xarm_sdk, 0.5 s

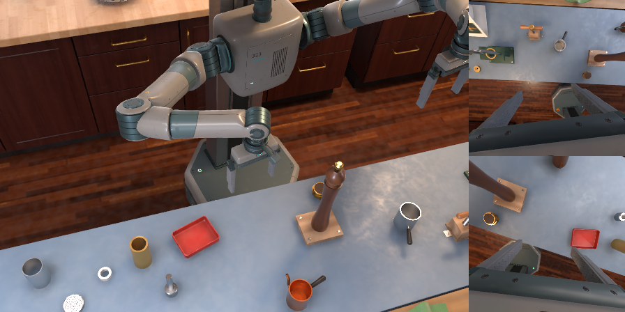R 532 -291 217, 0 0 -100, 0 -100 0, 128. L 633 280 420, 0 0 -100, 0 -100 0, 128. Base. Camera 1253 -768 1426, -54 31 -79, 46 89 3
right.set_servo_cartesian([532.4, -291.4, 217.1, 179.9, 0.1, 0.0])
right.set_gripper_position(850)
left.set_servo_cartesian([633.1, 279.8, 420.3, 179.9, 0.1, 0.1])
left.set_gripper_position(850)
base.move(0.0, 0.0, 0.0)

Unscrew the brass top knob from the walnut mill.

right.set_servo_cartesian([535.4, -290.9, 223.4, 180.0, 0.2, -5.8])
right.set_gripper_position(584)
left.set_servo_cartesian([636.2, 269.8, 410.4, 179.1, -0.3, -1.4])
left.set_gripper_position(584)
base.move(0.0, -0.3, 0.0)
